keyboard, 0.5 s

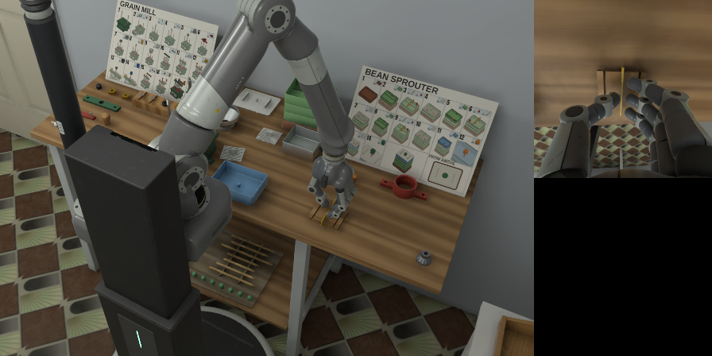R 206 1227 1135, 4 100 -3, 88 -5 -48, 8, tips 0 -17 175, 30 15 178, 0 15 178, -30 15 178. Base. Camera 1282, 1 70 71, 100 -2 0

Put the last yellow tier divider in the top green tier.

> a1 f17 w1
